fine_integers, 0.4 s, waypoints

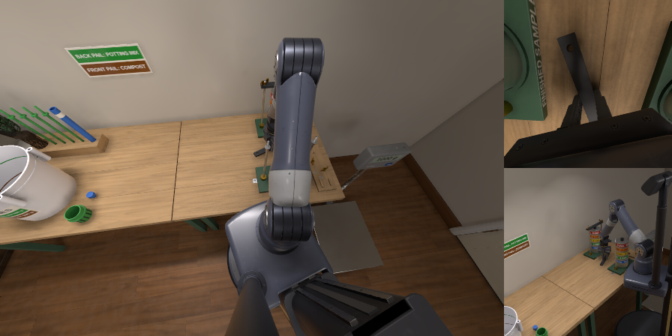R 464 -176 823, 0 0 -100, -99 -10 0, 25. Base. Head -23 61. Camera 3 127 1555, 45 -19 -87, -38 -92 0
46402,-17628,82308,-23293,21059,-12,2512,0,0,0,-3940,10591

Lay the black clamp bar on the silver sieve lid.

43121,-16881,97310,-22724,21653,-72,1623,4,-6,0,-3942,10588
